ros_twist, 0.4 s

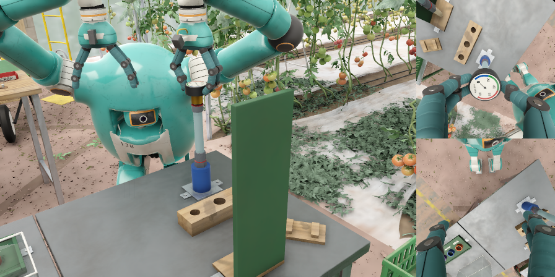R 371 -16 291, 0 0 -100, 0 100 0, 126, tips 0 -75 146, 12 74 147, -12 74 147. L 425 214 289, -1 -1 -100, -47 -88 1, 45, tips 0 31 145, 12 -31 146, -12 -31 146. Base. Camera 1272 258 542, -91 -2 -42, -1 100 -4

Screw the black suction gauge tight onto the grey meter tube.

right_twist: {linear: {x: 0.000, y: 0.000, z: 0.000}, angular: {x: 0.00, y: 0.00, z: 0.00}}
right_gripper: {position: 0.126}
right_thumb: {thumb_x: 0.000, thumb_y: 0.000, thumb_z: 0.000}
right_index: {index_x: 0.000, index_y: 0.000, index_z: 0.000}
right_middle: {middle_x: 0.000, middle_y: 0.000, middle_z: 0.000}
left_twist: {linear: {x: 0.000, y: -0.001, z: -0.001}, angular: {x: -0.02, y: -0.02, z: -2.17}}
left_gripper: {position: 0.030}
left_thumb: {thumb_x: 0.000, thumb_y: 0.000, thumb_z: 0.000}
left_index: {index_x: 0.000, index_y: 0.000, index_z: 0.000}
left_middle: {middle_x: 0.000, middle_y: 0.000, middle_z: 0.000}
cmd_vel: {linear: {x: 0.000, y: 0.000}, angular: {z: 0.000}}
